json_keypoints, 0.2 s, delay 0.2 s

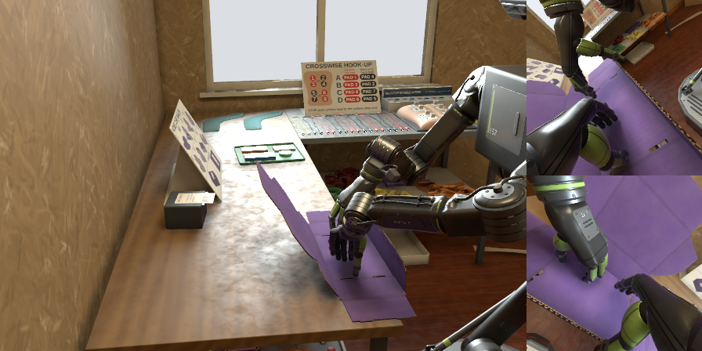R 445 -46 819, -17 -1 -99, 99 1 -17, 96, tips 15 -15 121, 21 104 125, 4 106 125, -13 107 122, -28 104 102. L 487 67 777, 1 0 -100, 0 100 0, 53, tips 15 -13 124, 21 -82 126, 4 -80 125, -12 -81 122, -27 -83 109. Base. Camera 802 1171 1447, -8 -93 -36, -100 9 -2
{"right": {"points": [465.9, -44.1, 937.7, 388.1, -46.4, 829.5, 502.4, -45.0, 809.5], "thumb": [15.0, -14.6, 120.6], "index": [21.0, 104.3, 124.7], "middle": [4.1, 106.2, 125.2], "ring": [-12.7, 106.8, 121.6], "little": [-27.8, 104.3, 102.1]}, "left": {"points": [485.6, 67.5, 897.4, 486.9, 103.6, 777.2, 486.8, 30.2, 777.5], "thumb": [15.5, -12.7, 124.4], "index": [21.4, -81.6, 125.5], "middle": [4.2, -80.4, 125.3], "ring": [-12.0, -81.5, 122.0], "little": [-27.0, -83.3, 109.2]}, "base": [0.0, 0.0, 0.000]}

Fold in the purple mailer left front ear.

{"right": {"points": [456.8, -40.5, 909.7, 371.9, -42.1, 806.9, 484.6, -41.7, 779.4], "thumb": [17.0, -8.6, 122.6], "index": [20.9, 106.0, 124.8], "middle": [4.2, 106.8, 125.1], "ring": [-12.6, 106.4, 121.2], "little": [-27.8, 104.6, 102.6]}, "left": {"points": [484.4, 69.2, 884.3, 485.1, 104.9, 764.3, 484.9, 33.7, 764.2], "thumb": [11.5, -15.7, 124.4], "index": [21.4, -84.6, 125.6], "middle": [4.0, -79.0, 126.2], "ring": [-12.0, -81.3, 121.9], "little": [-27.0, -83.3, 109.1]}, "base": [0.1, 0.1, 0.000]}
